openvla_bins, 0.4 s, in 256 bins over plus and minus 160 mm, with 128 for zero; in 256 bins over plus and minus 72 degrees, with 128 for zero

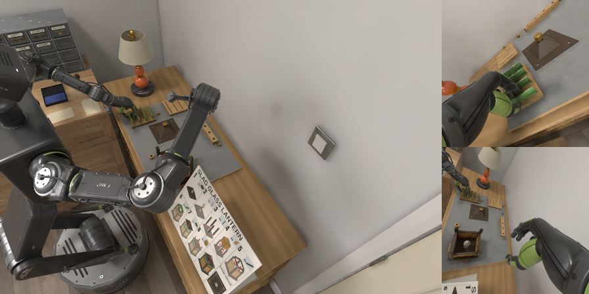R -70 -103 964, -9 61 79, 1 -79 61, 41, tips 15 19 124, 24 75 126, 6 75 125, -10 41 66, -22 39 59. L -495 -169 1457, -2 59 81, -87 39 -31, 13, tips 15 -33 125, 24 -61 126, 6 -61 125, -10 -40 66, -21 -39 59. Base. Camera 1130, 8 -62 -78

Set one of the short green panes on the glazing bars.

128 128 128 128 128 128 110 128 128 128 128 128 128 128 128 128 128 128 128 128 128 128 128 128 129 128 128 128 9 128 123 128 128 133 128 128 131 128 128 128 128 128 128 128 128 128 128
